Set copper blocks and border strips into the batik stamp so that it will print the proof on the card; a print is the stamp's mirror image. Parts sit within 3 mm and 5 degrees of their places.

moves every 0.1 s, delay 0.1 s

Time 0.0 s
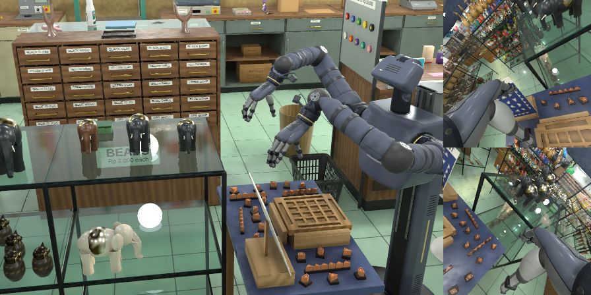C524 R540685734500600500409500458096t515488623i521606624m504606625r487607622l472604602e606643812 L555686639500600500591500542096t515512623i521394624m504394625r487393622l472396602e631665595

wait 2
Li501500500r500511501l500502501
Li502500500m501500500r500542494l502524507
Li502500500m502500500r502563467l506554496
Lr503551448l507561468
Ll505539455
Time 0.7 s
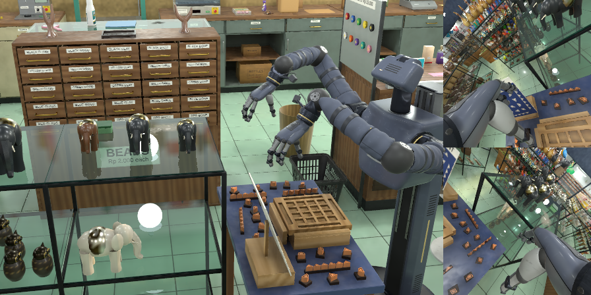C524 R540685734500600500409500458096t515488623i521606624m504606625r487607622l472604602e606643812 L555686639500600500591500542096t515512623i523395624m505394625r488450603l476437606e631665595

Ll501511465
Ll500499484
Lr500499495l500499494
hold
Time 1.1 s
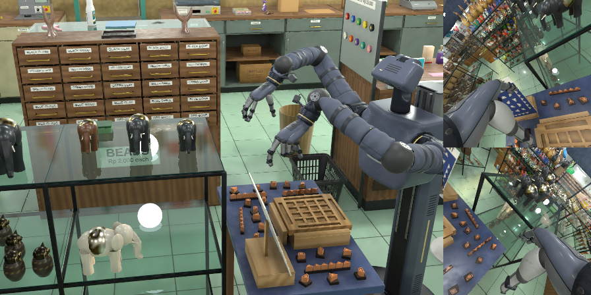C524 R540685734500600500409500458096t515488623i521606624m504606625r487607622l472604602e606643812 L555686639500600500591500542096t515512623i523394624m506394625r490461570l478461562e631665595

Ri501500500r500489501l500498501
Ri502500500m501500500r500458494l502476507
Ri502500500m502500500r502437467l506446496
Rm502500500r503449447l507439468
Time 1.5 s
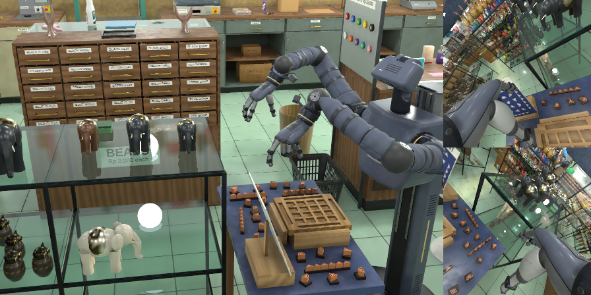C524 R540685734500600500409500458096t515488623i522605624m504606625r487577620l473589608e606643812 L555686639500600500591500542096t515512623i523394624m506394625r490460566l478461560e631665595

Rr502477457l505461455
Rl501489465
Rr500500496l500500486
Rr500500498l501500497
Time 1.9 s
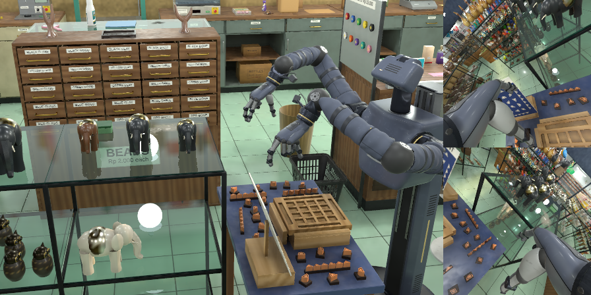C524 R540685734500600500409500458096t515488623i523606624m506606625r490540571l478538564e606643812 L555686639500600500591500542096t515512623i523394624m506394625r490460566l478461560e631665595

Rr500500498l501500498
R500499502r500500498
R500499505499501500500r500500498l500500498
R499499509498502500500r500500498
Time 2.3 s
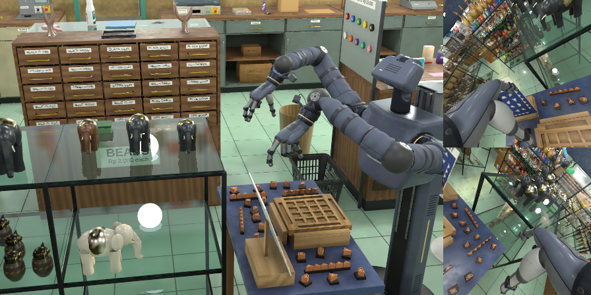C524 R540685735500600499409500458096t515488623i523606624m506606625r490539568l479538561e606644813 L555686639500600500591500542096t515512623i523394624m506394625r490460566l478461560e631665595

R499498512498502500500l500500499e507506508
R499498515498502500500l500501499e509506509
R500498517498503500500r500501499e509510511
R500499519497503500500e508514513
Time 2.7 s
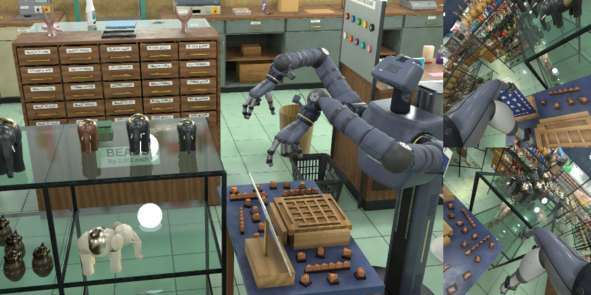C524 R540684741500600496408498461096t515488623i523606624m506606625r490540567l479539560e609648817 L555686639500600500591500542096t515512623i523394624m506394625r490460566l478461560e631665595

R500500520496503499500e508517514
R500501520495503499500e508519514
R500503519495502499500e507521514
R501504517495501499500e506523513
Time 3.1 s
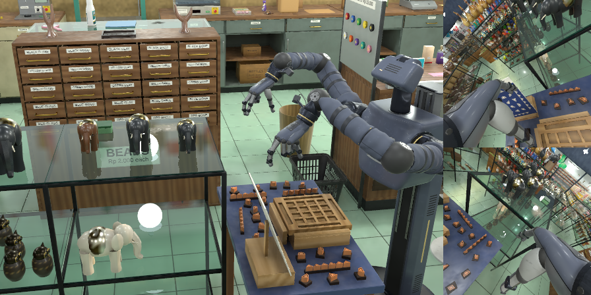C524 R540684749501599488406497465096t515488623i523606624m506606625r490540566l479539560e613656823 L555686639500600500591500542096t515512623i523394624m506394625r490460566l478461560e631665595

R502506515495500498500e504525512
R502507512494499498500e502527511
R502508508494498498500e498529509
R502510503495496498500e494529506
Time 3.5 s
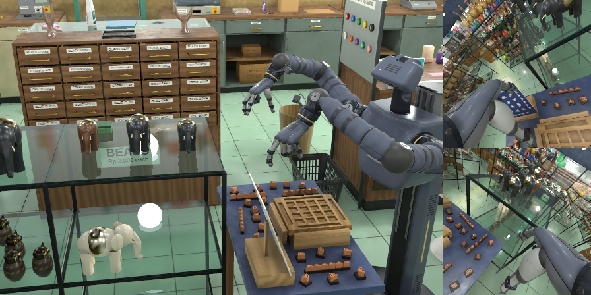C524 R541687754503598479407496464096t515488623i523606624m506606625r490540566l479539560e613669828 L555686639500600500591500542096t515512623i523394624m506394625r490460566l478461560e631665595

R502510498495495498500e492528504
R503509493495494498500e488528501
R503507488496492499500e483527498
R503506484497490499500e480523495
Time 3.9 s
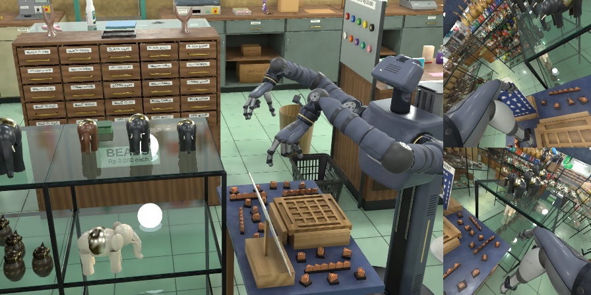C524 R542691751508596473410495456096t515488623i523606624m506606625r490540566l479539560e608681829 L555686639500600500591500542096t515512623i523394624m506394625r490460566l478461560e631665595

R503505481498490499500e479519494
R504503478499489500500e478517491
R505500476500488501500e476514489
R506499475501488502500e476509487 Le500499501
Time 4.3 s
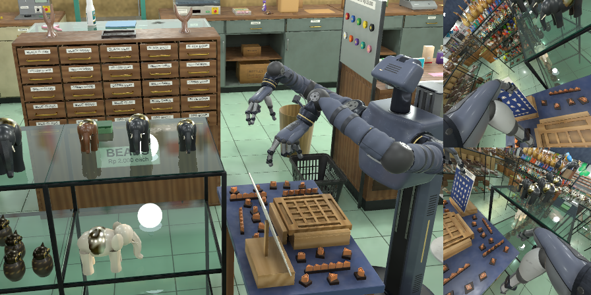C524 R544692742513595473419494442096t515488623i523606624m506606625r490540566l479539560e599688825 L555686639500600500591500542096t515512623i523394624m506394625r490460566l478461560e631665595

R506497474502488503500e477504485
R507494474503488504500e477498485 Le500499500
R508495476504489504500e480494485 Le500501500
R508494478505490504500e483492486
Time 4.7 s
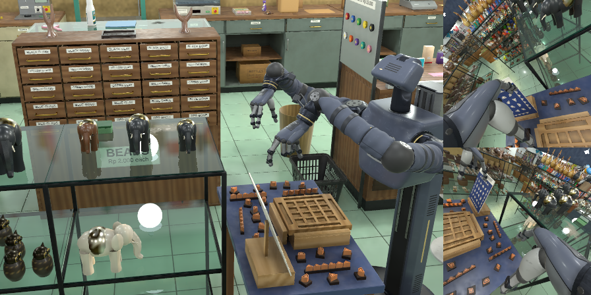C524 R546691731512597479431493428096t515488623i523606624m506606625r490540566l479539560e589688819 L554686639500600500591500542096t515512623i523394624m506394625r490460566l478461560e631665595

R508493480505490504500e483489485
R507492482505491505500e485489486
R507493485506492505500e487488487
R507494487506493504500e489487488
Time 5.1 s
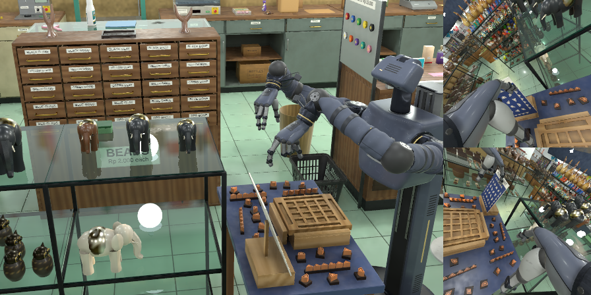C524 R549688724507599489442496419096t515488623i523606624m506606625r490540566l479539560e582683813 L555686639500600500591500542096t515512623i523394624m506394625r490460566l478461560e631665595

R506494489505494504500e492487490
R505495491505495504500e494488492
R504495493504496504500e495489492
R503496494503497503500e497491495
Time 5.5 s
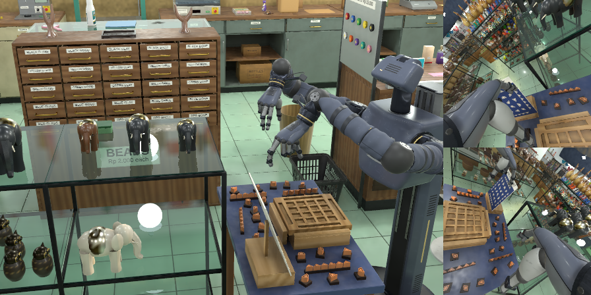C524 R551686720502600497448499414096t515488623i523606624m506606625r490540566l479539560e579678809 L555686639500600500591500542096t515512623i523394624m506394625r490460566l478461560e631665595

R503497496502498502500
R502498498502499501500
hold
hold
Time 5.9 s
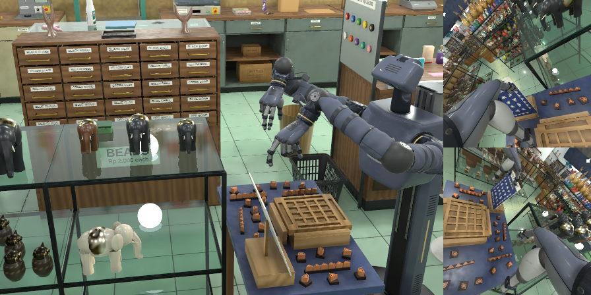C524 R552685719500600500450500413096t515488623i523606624m506606625r490540566l479539560e579676808 L555686639500600500591500542096t515512623i523394624m506394625r490460566l478461560e631665595

R504508499500498500500t500503501i500494501m500497500 L498507503t500497501i501506501m500503500
R508517498500496500500t500511501i500485501m500488500 L495516508500501500500t500489501i501515501m500512500
R514530498500493500500t500512501i501486501m500488500 L490529514500503500500t500488501i500514501m500512500
R518541497499490500500t500512500i501489500m500488500 L487538519500504500500t500488500i500511500m500512500
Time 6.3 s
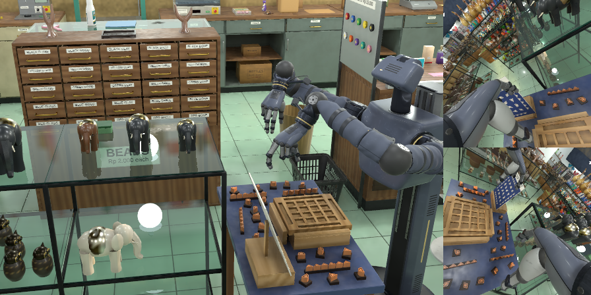C524 R555692718500600501455500411082t515497625i523592626m506596625r490540566l479539560e580679810 L552693642500600500591500541082t515503625i524408626m506404625r490460566l478461560e629668596

R520547497499487500500t500511500i500489500m500488500 L486544521500504500500t500489500i500511500m500512500
R521547497500485500500t500513500i500489500m500488500 L485545521500505500500t500487500i500511500m500512500
R521545497500484500500t500514500i500489500m500488500 L485545521500506500500t500486500i500511500m500512500e487519510
R521544496500483500500t500512500i500488500m500488500 L485545521500506501500t500488500i500512500m500512500
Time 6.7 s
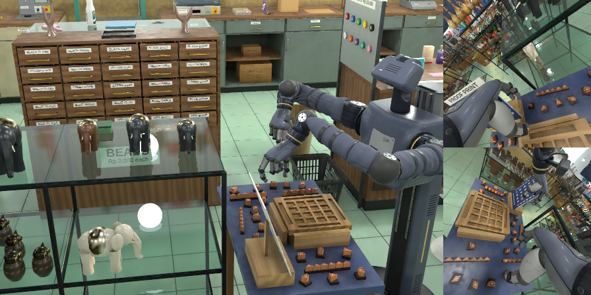C524 R564712717500600500475500403053t515512624i524579626m506582625r490540566l479539560e585686815 L546712651501600500594499534054t515488624i524421626m506418625r490460566l478461560e622677600

R521544496500483500500t500510500i500488500m500488500 L485545521500505501500t500490500i500512500m500512500
R520545497499483500500t500509500i500489500m500488500 L485545521500505500500t500491500i500506500m500512500
R520546497499484500500t500509500m500495500e503507503 L485545520500505500500t500491500i500506500m500505500
R521546497500485500500t500505500m500495500e499506500 L486545520500505501500t500497500m500505500
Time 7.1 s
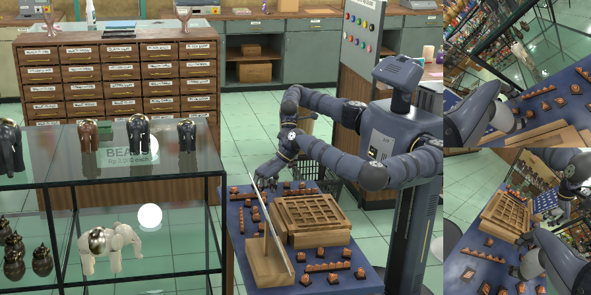C524 R573732715499600500501500400028t515524625i524566626m506568625r490540566l479539560e586690817 L539732660501600500597499526029t515476625i524432626m506432625r490460566l478461560e617688606

R521545496500487500500t500504500m500496500e496507496 L489545517500505501500t500496500
R519542496500489500500t500501500i500499500m500499500 L491543513501504501500t500498499i500503499m500503499r500500499l500500499
R513532498500493500500t500506499i499497499m500497499r500500498l500500499 L494532508t500492499i499504499m500504499r500500497l501500498
R507521499499496500500t500502500i500499500m500499500r500500499 L498521503500501500500t500499500i500499500m501500500r499500500l501500500
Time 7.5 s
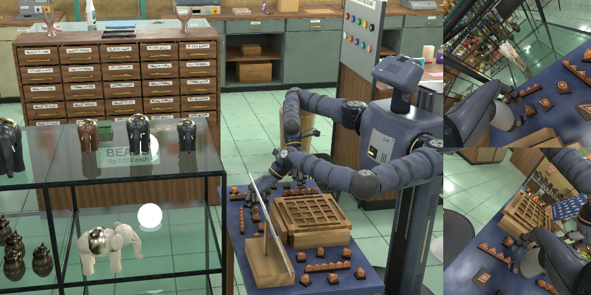C524 R581750714500600500517500401021t515528624i524564625m506566625r490540566l479539560e585693815 L535750666500600500598500521021t515471624i524436625m506435625r490460565l479461559e614698611

R503510500i500501500 L500509501r500500501
Rr500500501l501500500 Ll500500501
Ri500501500 Lm500499500
hold
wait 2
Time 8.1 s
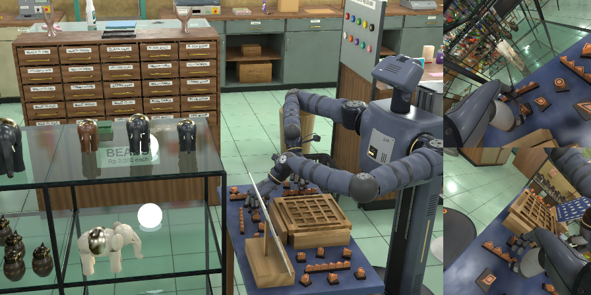C524 R581752714500600499518499402020t515529625i524564625m506564625r490540566l479539559e585694815 L535752666500600500598500520023t515472624i524434625m507434625r490460566l479461560e614699611

L501508500t500495500i500505500m500505500e500501500
L501516499e501506500
L500514499t500495500i500506500m500505500e501506500
L500507500t500496500i500506500m500505500
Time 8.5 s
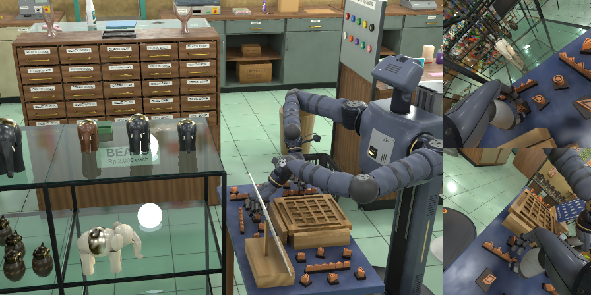C524 R581752714499600499518499402020t515529625i524564625m506564625r490540566l479539559e585694815 L535757666500600500598500520014t515467624i524439626m507439625r490460566l479461560e614701611

Lt500496500i500506500m500505500
L500501500t500501500i500506500m500505500
Li500507500m500506500
Li499507499m500506499
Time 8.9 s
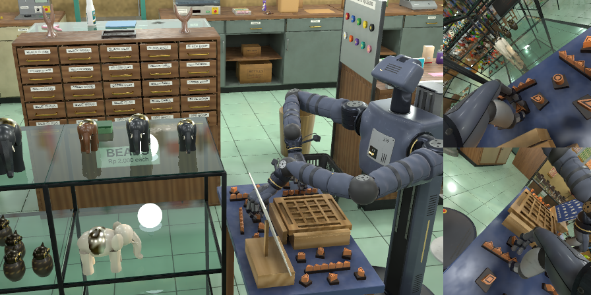C524 R581752714499600499518499402020t515529625i524564625m506564625r490540566l479539559e585694815 L535757666500600500598500520010t515469625i525444627m507444626r490460566l479461560e614701611

L501500500t500497499i499504498m500504499
L501498500t500492498i498504498r500500499l500500499
L500490500t501487497i498505498m499503498r500500497l500500498
L501480500t501485496i498507498m499505497l501500497
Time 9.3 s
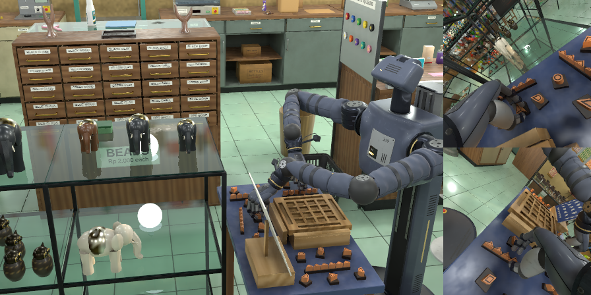C524 R581752714500600499518499402020t515529625i524564625m506564625r490540566l479539559e585694815 L535756666500600500598500520008t515468625i524446626m506445626r490460565l479461559e614700611

L509467501500501501500i498508497r500500497
L519458503r500500497l501499497e506477487
L533464504500501500500r500500497e508479485
L545476506500501500500t502487496r500500497l500500498e511485482
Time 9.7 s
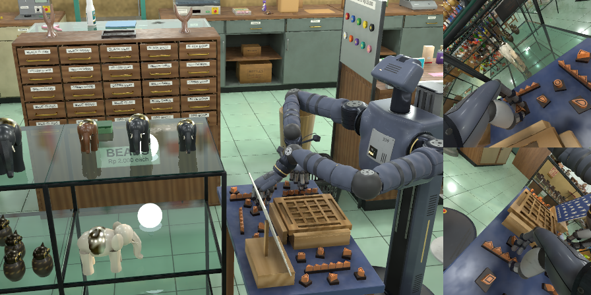C524 R581752714499600499518499402020t515529625i524564625m506564625r490540566l479539559e585694815 L543741667499600500598501519006t514467624i524447626m506446625r490460561l479460555e616692606

L552487507500501500500r500500497l500500498e513491481
L555491507500501500500
L555492507500501500500r500499497l500499498
L555493507500501500500
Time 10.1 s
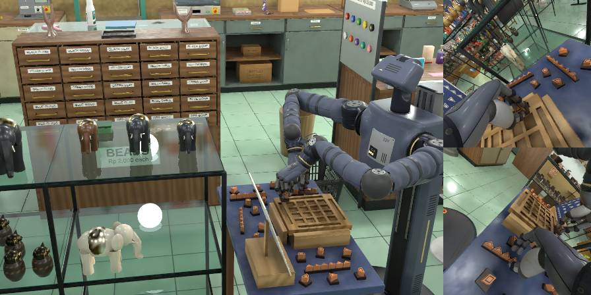C524 R581752714500600499518499402020t515529625i524564625m506564625r490540566l479539559e585694815 L566736670498600500598502518006t515467624i524447626m506445625r491460558l479460553e622690599

L553498507e506495494
L548503507500501499500r499499499l500499499
L531509505
L514513502
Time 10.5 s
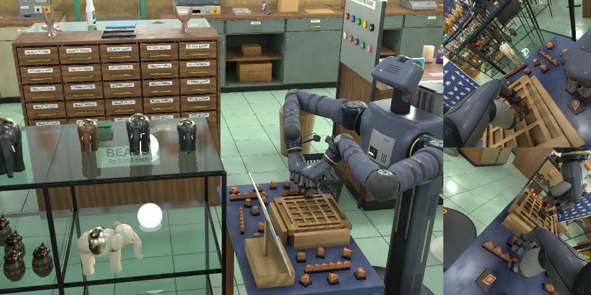C524 R581752714499600499518499402020t515529625i524564625m506564625r490540566l479539559e585694815 L585737673497600500599503516006t515467624i524447626m506445625r490458557l478459552e624689596

L505511501r500498499l500499499
hold
hold
hold
R501508500t500506500i500495500m500495500 L499501500499500501500
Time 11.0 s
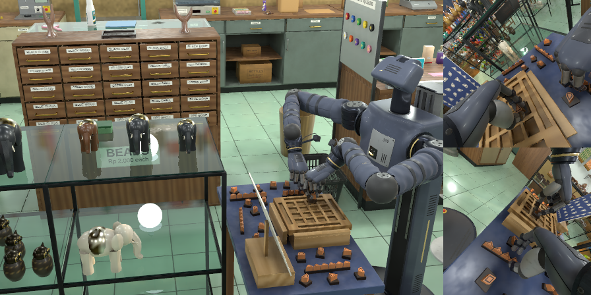C524 R581752714499600499518499402020t515529625i524564625m506564625r490540566l479539559e585694815 L587739673498600500599502516006t515467624i524447626m506445625r490457556l478458551e624691596

R501516500 L498503499
R501514500i500494500m500494500 L498506500
R500507500t500505500i500494500m500494500 L499507500500499500500
Rt500505500i500494500m500494500 L500507500
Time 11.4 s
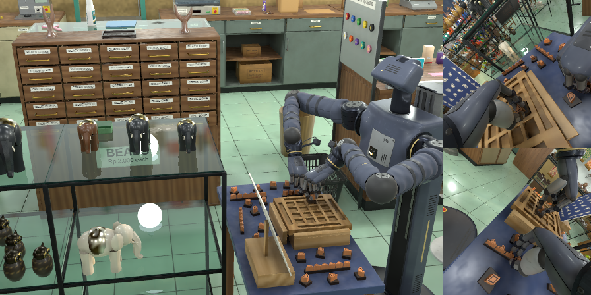C524 R582757714500600499518499402009t515534625i524559626m506559626r490540566l479539559e584696815 L586741673497600499599503516006t515467624i524447626m506446625r490457556l478458551e623692597

Rt500501499i500497499m500499499 L500507500
Rt501506498m500498498r500500499 L500507499
Rt501511496i499497498m500496497r500500497l500500498
Rt501513496i499495498m500495498 L500501500t501488497m500504498
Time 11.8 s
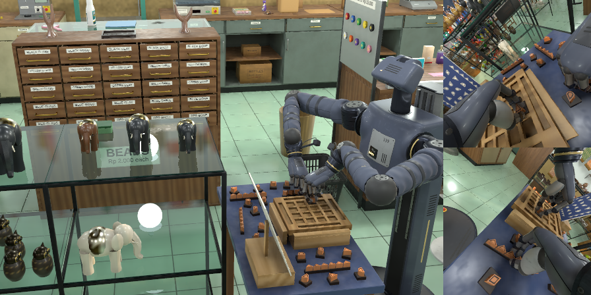C524 R581757714500600499518499402007t515535625i524557625m506557625r490540566l479539559e584696815 L586743673497600499598503517006t515467624i524447626m506446625r490457556l478458551e623693597

Rr500500497l501500497 Lt502487497m500505498
Rm499494497r500500497
R500495500l501501498 L500500500t501491498i499503499m500501499r500501502l500501501
R500489500r500500497l500500498 L500499500t501499499i500494500m500494500r500501504l501502505
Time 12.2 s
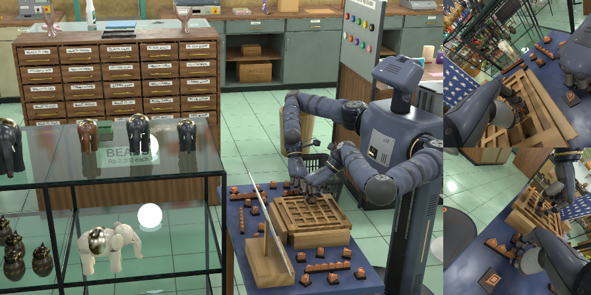C524 R582757714500600499518499402005t515536624i524557625m506557625r490540562l479539556e584695815 L586743673497600499598503517006t515467625i524447626m506446625r490457556l478458551e623693597

R500480499 Lt500504499i501490499m500490500r500504507l501503506
R501472498r500501497l500500498 Lt500505500i501489499m500490500r500502508l501502506
R501465495 Lt500505500i500490499m501492500l500501504
R501464491r500501498l500501498 L500498500t500502500i499496500m500497500
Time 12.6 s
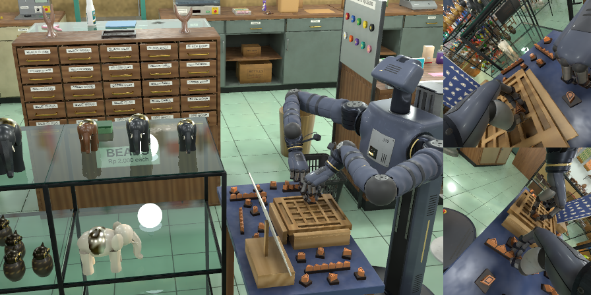C524 R582747713499600499518499402005t515536624i524557625m506557625r490540559l479540554e584693815 L586743673497600499598503517020t515471624i525436625m506436625r490460564l479461558e623693597

R501467483e483490485 L501491499m501500500l500500502
R501472475r500501498l500501498e476491477 L501484496500502500500i499502501m500501500r500500501
R502482468e472493469 L500482481500505500500
R503492463500501500500 L501485465500508500500i500501500
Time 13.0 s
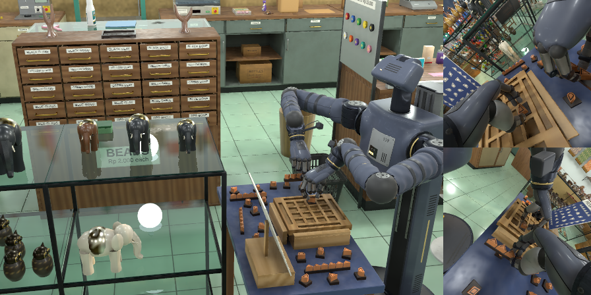C524 R582734705499600499518499402005t515536624i524557625m506557625r490541557l478541552e575690806 L586738672497600499599503515022t515472624i524434625m507434625r490460566l478461560e627689593

R503497460m500495498r499502499l500501500 L502494453500511500500
R504499460e475497459 L502504449500514500500
R503500461e478497460 L502508450500515499500
R503500461499500500500e481497461 L502508451500515499500
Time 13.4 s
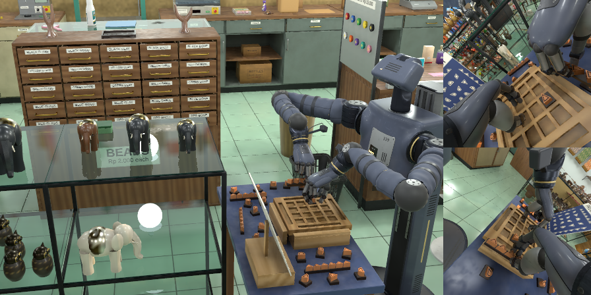C524 R583733688500600500518500402005t515536624i524557625m506557625r490543556l478542551e564688788 L586737651497600499600503497022t515472624i524435625m506434625r490460566l478461560e651690576

R503500462 L501508452500516500500
R503499462499501500500 L501508452500517500500
R503500461 L501508452500517499500
R503500461 L501508452500517499500
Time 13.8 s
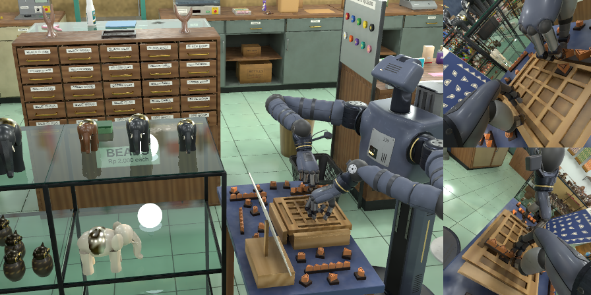C524 R584733671500600499517499401005t515536624i524557625m506557625r490543556l478542551e558688770 L587740631498600500596502473022t515472624i524435625m506434625r490460566l478461560e673692569

R502500462 L501509453500517500500
R502499462e497495460 L502508453500517500500
R503499461 L502508452500517500500
R503500461 L501508451499517500500
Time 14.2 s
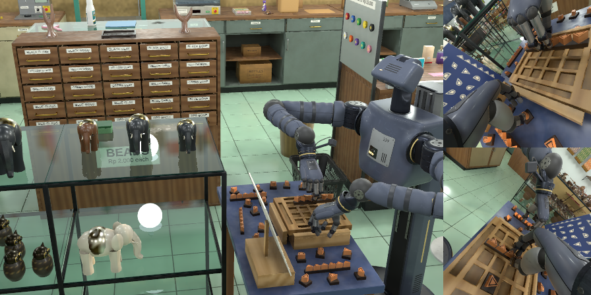C524 R585733654500600499517499401005t515536624i524557625m506557625r490543556l478542551e556687752 L587744610499600501587501450022t515472624i524435625m506434625r490460566l478461560e683693568

R503501461 L501509450499516499500e501503500
R502503463 L501509451499515499500e496501500
R502508470499501500500 L501509452499513500500
R502512478 L501509455500511500500
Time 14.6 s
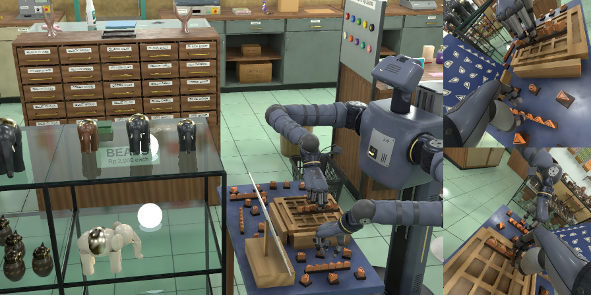C524 R586734637500600499517499401005t515536624i524557625m506557625r490543556l478542551e557688737 L588748588500600500573500432022t515472624i524435625m506434625r490460566l478461560e682695568

R501512488 L501510469500507500500
R500509496 L501510484499504500500
R500505500 L501506494
hold
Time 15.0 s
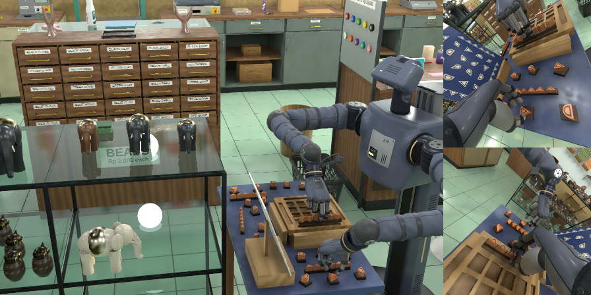C524 R587739633500600498516498401005t515536624i524557625m506557625r490543556l478542551e558691734 L588752576500600500567501426022t515472624i524435625m506434625r490460566l478461560e679697569

L500500500
hold
L500501500t500497500i500503500m500504500
R499501501 L500508501t500496500i500504500
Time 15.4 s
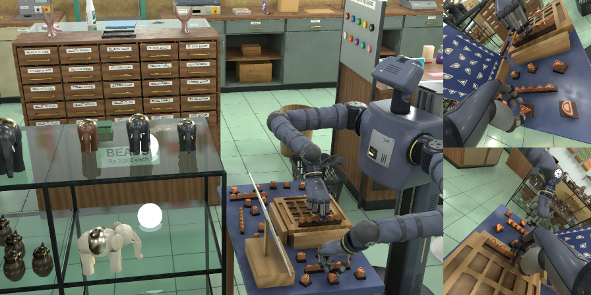C524 R587739633500600498516498401005t515536624i524557625m506557625r490543556l478542551e558691734 L588753576500600500567500426021t515471624i524436625m506435625r490460566l478461560e679697569

R498503502500500501500 L500514501i500504500m500505500
R499504502 L500512501t500496500i500505500m500505500
R500504501 L500506500t500497500i500504500m500505500
R501504500 L500502500t500497500i500505500m500505500
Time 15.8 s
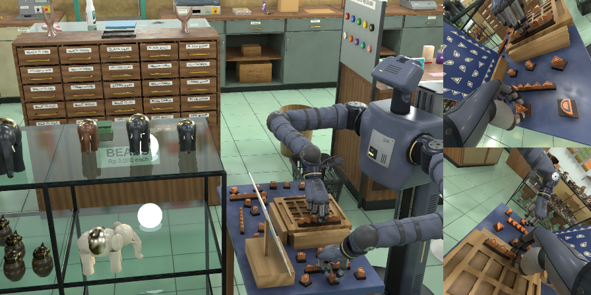C524 R586741633499600498516498401005t515536624i524557625m506557625r490543556l478542551e558691734 L588757576500600500567500425010t515467624i524441625m506442625r490460566l478461560e679699569

R501504500 Lt500499500m500505500
R499504500 Lt501497499i499501499m500501499l500500499
R498503500 Lt501492497i499502498m500501498r500500497l501499498
R499503500e500498500 Lt501488496i499504498m500503497l501500497
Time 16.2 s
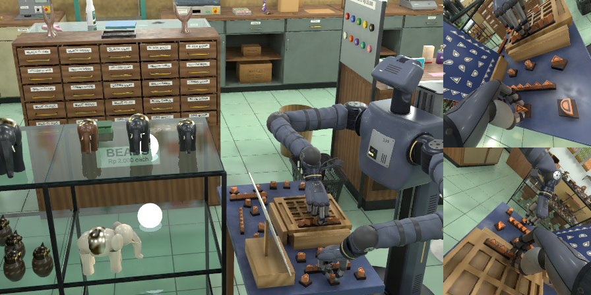C524 R586742633499600498516498401005t515537624i524556625m506557625r490543556l478542551e558693734 L588757576500600500567500425008t515466624i524442625m506443625r490460566l479461559e679699569

R500504500 Lt501490497r500500497l501499497
Lr500500497
Li499506498m499504499r500500497l501500498
L500500500r500500497l500500498
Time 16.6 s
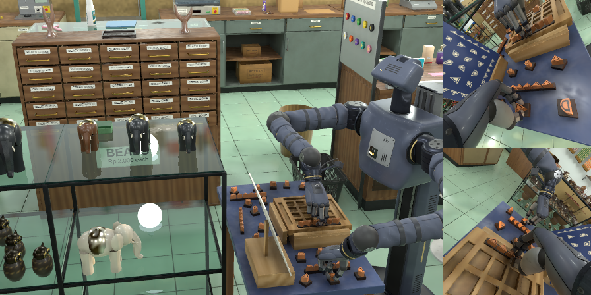C524 R586743633499600498516498401005t515537624i524556625m506557625r490543556l478542551e558692734 L588757576500600500567500426006t515464623i524442625m506444624r490460562l479460556e679698569

Lr500500497l500500498
Rt501508497i499496499m500496498
Rt500503499i500499499m500499499 L500495500t500492498i498506498r500499497l500499498
R500500501t500499500i500501500m500501500 L500490501
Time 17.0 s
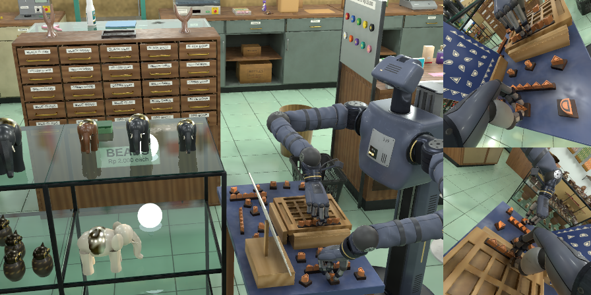C524 R586743633499600498516498401005t515536624i524556625m507557625r490543556l478542551e558692734 L588757576500600500567500426006t515464623i524442625m506444625r490460559l479460553e679698569

R500499501t500498500i500503500m500502500 L499483508
R500498500t500497500i500503500m500503500 L498478517i499507498r499499499l500499498
R500491500t500496500i500504500m500504500 L496478526
R498483502500501500500t500493500i500508500m500508500r500498504l501498503 L495482533
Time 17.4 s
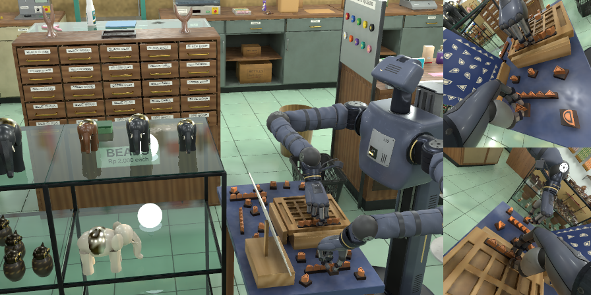C524 R586742633499600498516498401012t515533624i524560625m507561625r490543556l478542551e558691734 L587748583500600500567500426005t515464624i524443625m506444625r490458557l478459551e679696568

R488480511500503500500t500494500r500499503l500499503 L495486537501501500500t501491497m500504499r500499499
R477483521500506500500r500498507l501498505 L495487538e495492500
R468492528500508500500r500500504l500499503 L494488538
R464501531500510499500r500500504 L494488538
